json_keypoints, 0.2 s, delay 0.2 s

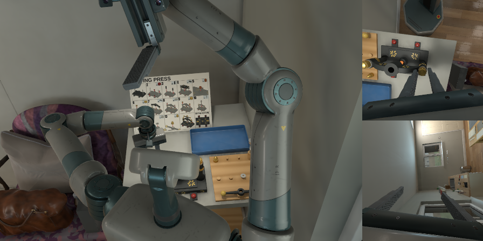R -2 -6 1904, -93 -35 9, 1 -25 -97, 128. L 452 361 1012, 0 -1 -100, -74 67 -1, 35. Base. Camera -316 -307 2119, 63 41 -66, 49 -87 -7
{"right": {"points": [109.4, 36.6, 1893.4, -2.7, 12.3, 1975.3, -1.9, -24.2, 1831.9]}, "left": {"points": [451.8, 361.4, 1131.5, 431.8, 379.4, 1011.4, 472.5, 342.2, 1011.7]}, "base": [0.0, 0.0, 0.000]}

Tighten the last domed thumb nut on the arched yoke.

{"right": {"points": [109.7, 36.5, 1893.4, -2.4, 12.2, 1975.3, -1.6, -24.3, 1831.9]}, "left": {"points": [451.6, 360.9, 1131.3, 425.1, 354.7, 1011.2, 478.8, 366.9, 1011.4]}, "base": [0.2, -0.1, 0.000]}
